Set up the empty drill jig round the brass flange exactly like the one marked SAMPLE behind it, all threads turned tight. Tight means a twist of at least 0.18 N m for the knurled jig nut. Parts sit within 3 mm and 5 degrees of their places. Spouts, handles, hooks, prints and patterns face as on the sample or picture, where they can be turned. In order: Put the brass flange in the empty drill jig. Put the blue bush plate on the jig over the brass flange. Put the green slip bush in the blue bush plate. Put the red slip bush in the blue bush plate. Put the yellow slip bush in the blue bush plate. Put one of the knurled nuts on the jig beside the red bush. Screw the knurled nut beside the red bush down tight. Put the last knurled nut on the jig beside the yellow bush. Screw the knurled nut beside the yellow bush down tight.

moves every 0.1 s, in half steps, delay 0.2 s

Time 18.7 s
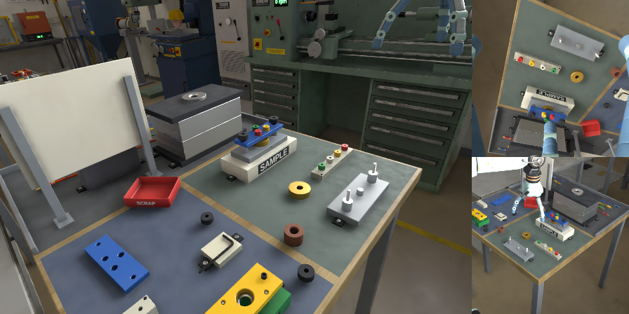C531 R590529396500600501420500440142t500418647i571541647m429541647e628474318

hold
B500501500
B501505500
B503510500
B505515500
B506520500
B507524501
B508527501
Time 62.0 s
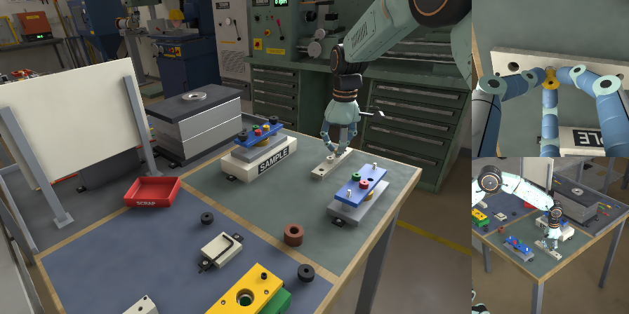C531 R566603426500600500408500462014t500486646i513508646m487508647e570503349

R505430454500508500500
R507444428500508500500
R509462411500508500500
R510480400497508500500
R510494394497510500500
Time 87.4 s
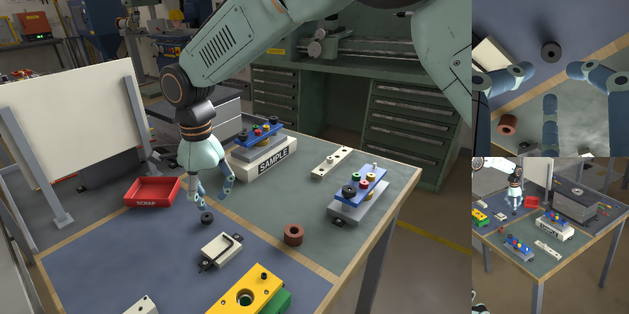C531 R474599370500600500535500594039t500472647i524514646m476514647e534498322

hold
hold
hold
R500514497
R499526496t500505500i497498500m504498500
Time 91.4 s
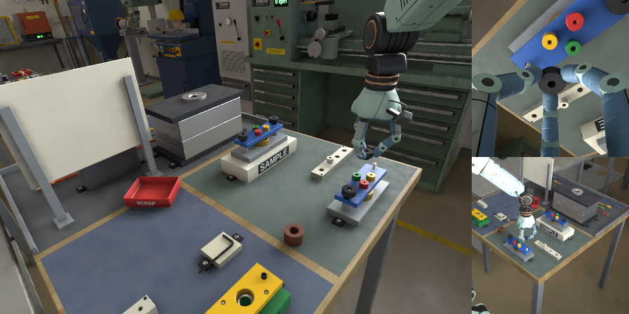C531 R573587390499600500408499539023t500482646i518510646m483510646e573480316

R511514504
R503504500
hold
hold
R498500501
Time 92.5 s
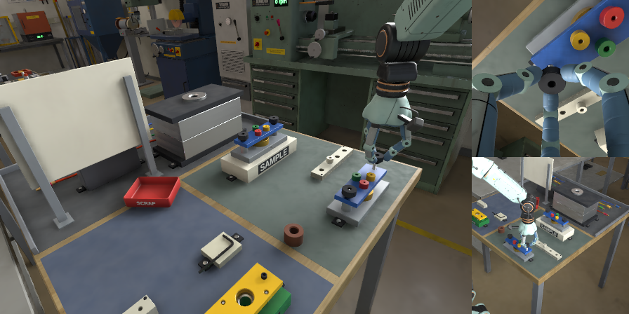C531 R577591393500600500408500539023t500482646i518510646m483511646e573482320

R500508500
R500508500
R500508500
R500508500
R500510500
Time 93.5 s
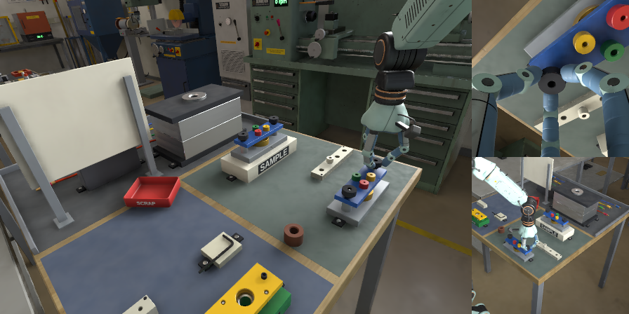C531 R577595393500600500408500539023t500482646i518510646m483510646e573482322

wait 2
R500500500500546500500
R500500500500594500500
R499500498499610498500
R499500498499610498500
R500500500500610500500
R498500501502612499500t500510495i485493492m514493493
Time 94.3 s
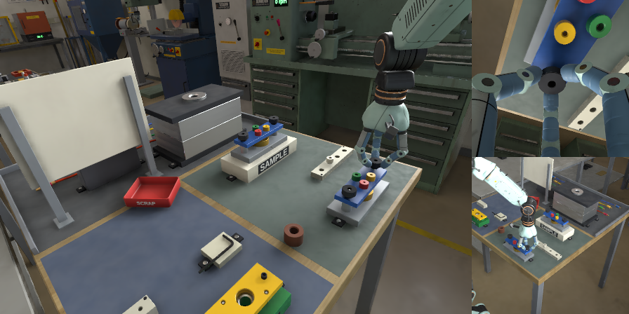C531 R577595393500600500451500587023t500482646i518510646m483511646e573482322

R498500501502612499500t500503499i495498498m505498498
R498500501500610500500t500499500i501501500m499501500
R498500501500610500500t500497500i503502500m497502500
R498502501500602500500t500496500i504503500m496503500
R500502500500564500500t500491500i507505500m493504500
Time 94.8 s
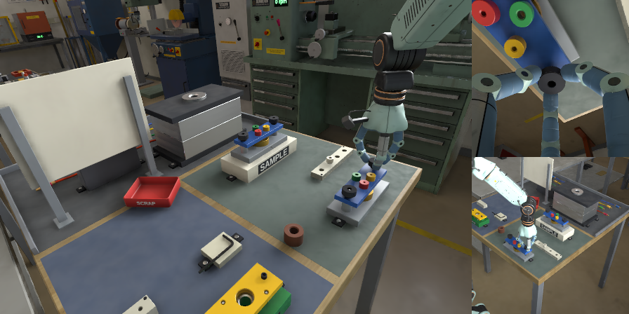C531 R577595392500600500551500586027t500480647i520511646m482511646e573482322

Ri504503501m495503500
Rt500495500m497501500
hold
R501498504500500500500
R505496527
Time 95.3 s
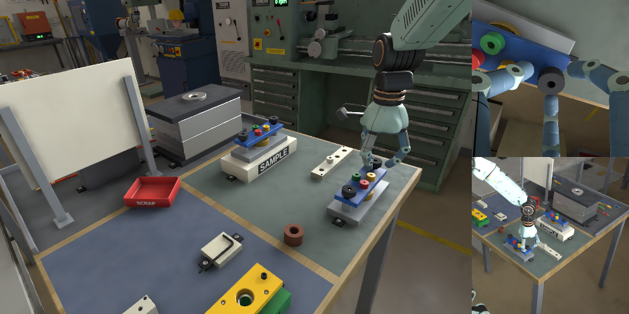C531 R577595393500600500580500560042t500471647i525515647m476515646e573482322

R512496548
R522498547
R533500533
R545500509t500505499
R547500487t500505499
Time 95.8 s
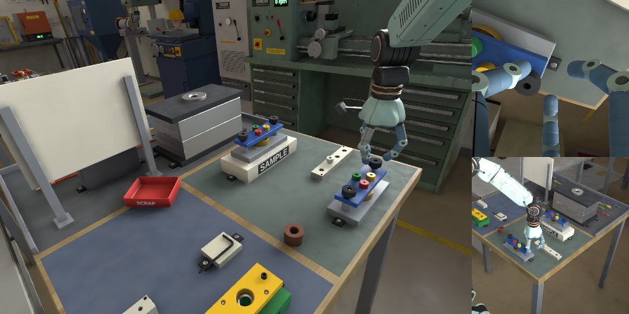C531 R579595400500600500580500560044t500467647i525514647m475514646e574485328

R535500460
R511500451
R486502459
R468502472t500498501
R461500494t500496501
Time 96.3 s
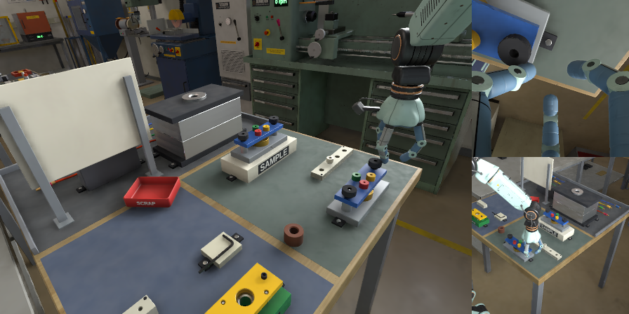C531 R587595395500600500580500560039t500474646i525514647m475514646e576483324

R458500515t500495501
R468500537
R485502547t500501500
R510502543t500503500
R531502531t500504499
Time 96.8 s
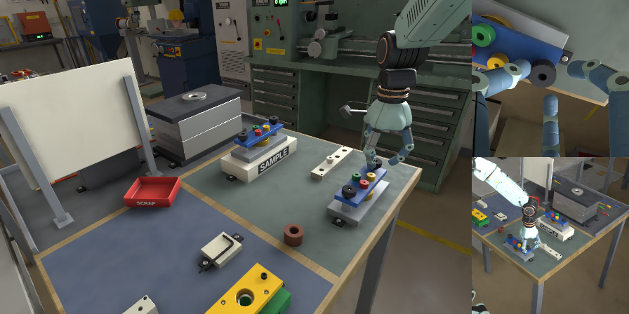C531 R578595397500600500580500561044t500467647i525514647m475514646e574484326

R543500511t500506499
R547500487t500507498
R536500462
R513500453
R486502459t500499500
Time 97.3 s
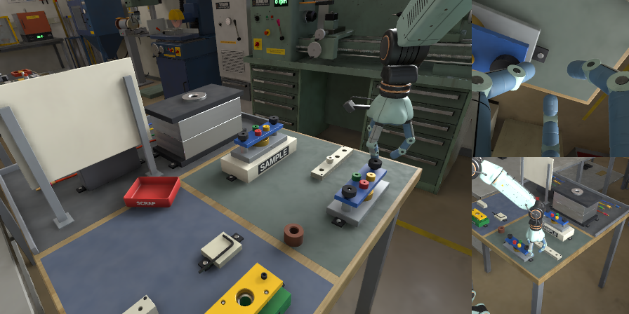C531 R587595400500600500580500560039t500474646i525514647m475514646e577485327

R470500473t500498501
R461500494t500496501
R458500515t500495502
R467500538t500497501
R486502548
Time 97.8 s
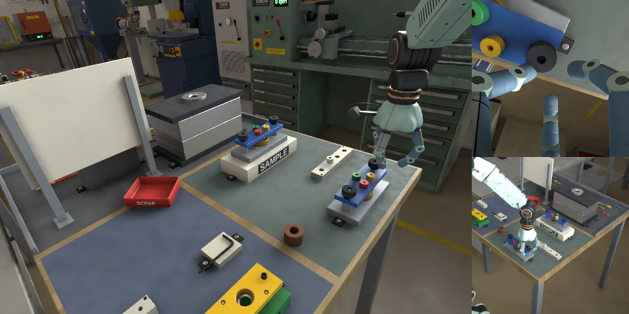C531 R581595392500600500580500561042t500471647i525514647m475514646e574483323

R512502542
R531502531t500504499
R543502511t500505499
R547502487t500506498
R536500462t500503499
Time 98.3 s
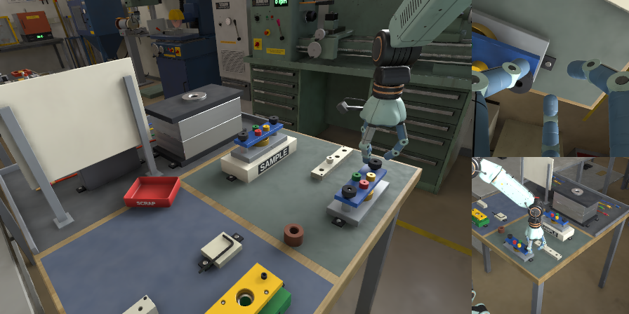C531 R582595402500600500580500560043t500468647i525514647m475514646e576486329

R513500453t500499500
R484502453
R465500462t500497501
R452500483
R448502507t500497501
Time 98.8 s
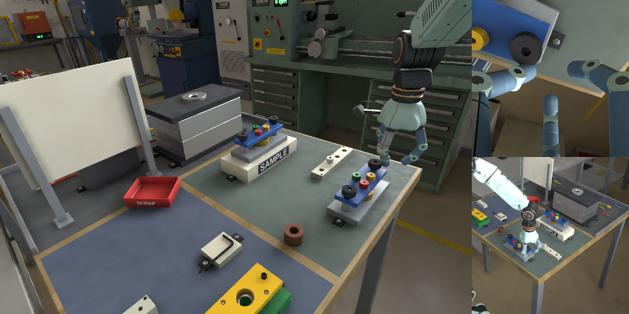C531 R585595392500600500580500560039t500475645i525514647m475514646e575482322

R466502513
hold
hold
hold
R505500527
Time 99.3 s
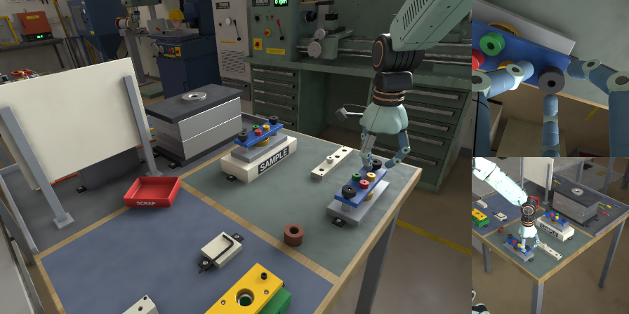C531 R577596393500600500580500560041t500471647i525514647m475514646e573482322

R511498551
R524500550
R534500534t500502499
R543500508t500505499
R547500484t500505499
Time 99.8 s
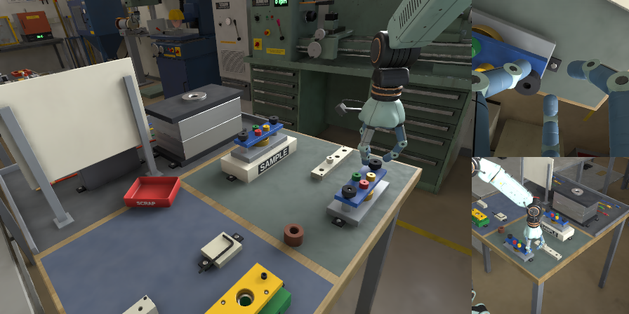C531 R580595401500600500580500560044t500467648i525514647m475514646e575486329

R539500459
R518500450
R486500452t500499500
R459500461t500498500
R446500485
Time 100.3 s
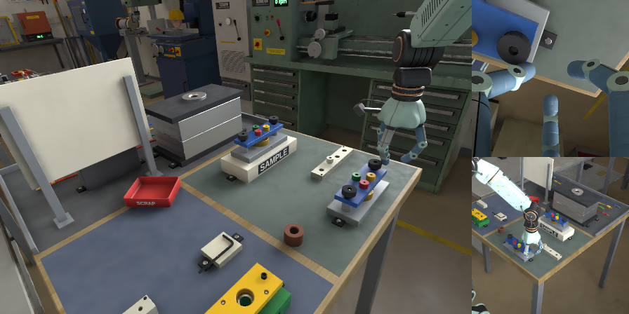C531 R588595394500600500580500560040t500473646i525514647m475514646e576483323

R447502508
R466502513
hold
hold
hold
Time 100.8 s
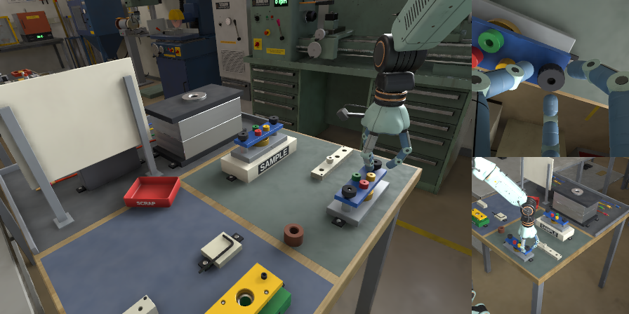C531 R577596393500600500580500560041t500471646i525514647m475514646e573482322

R500500500500458500500
R500502500500416500500
R500500500500402500500
R500500500500402500500
R500500500500404500500
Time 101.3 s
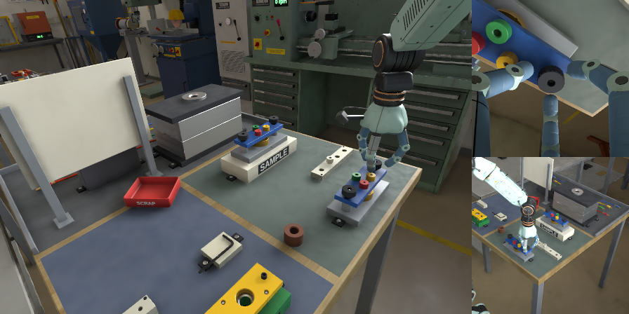C531 R577596393500600500558500582041t500471646i525514647m475514646e573482322

R500500500498402501500
R500500500498400501500
R500500500500400500500
R500500500500404500500
R500500500500408500500
